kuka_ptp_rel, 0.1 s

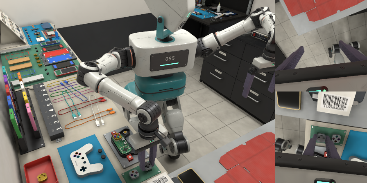R joints 109 35 -111 74 -72 85 22, 559 -250 35, 0 0 -100, 22 -98 0, 31. L joints -30 132 44 97 126 -92 33, 429 313 175, 0 0 -100, 0 -100 0, 128. Torso joints 209. Base. Camera 1082 -444 766, -78 23 -57, 28 96 0

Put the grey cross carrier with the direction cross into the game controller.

R: PTP_REL {A1 0.91, A2 -0.18, A3 0.51, A4 -0.62, A5 0.44, A6 1.37, A7 -0.29}
R: GRIP(27.6)
